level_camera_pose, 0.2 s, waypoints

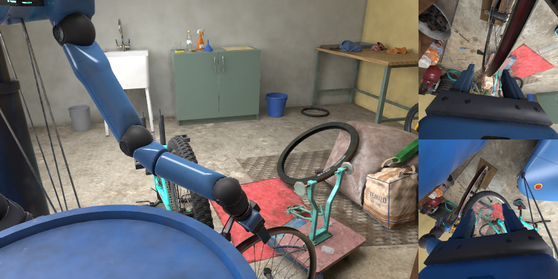R -368 560 627, 52 81 26, -84 43 34, 60. L 130 623 779, 42 85 33, -62 0 78, 60. Base. Camera 1270, -1 38 93, 100 2 0
R408640407552581526416543534060 L532656445542585533438500578060 B500500500

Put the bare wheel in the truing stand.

L534664452544585530444500583060
